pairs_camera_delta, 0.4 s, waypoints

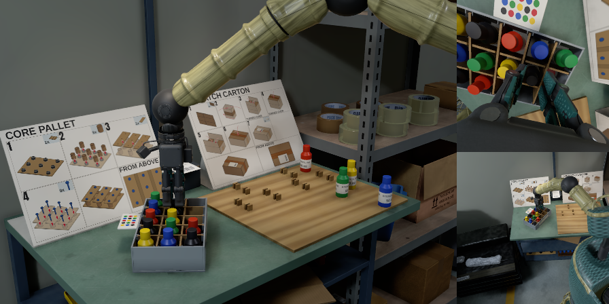R -137 110 1395, 0 94 33, -1 -33 94, 36. Base. Camera 670, 0 -94 -33

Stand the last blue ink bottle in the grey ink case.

position x=+62 y=-39 z=+3 rotation rx=+0.0 ry=+0.0 rz=-0.1 | base forward=+0 left=+0 turn_left=+0.0
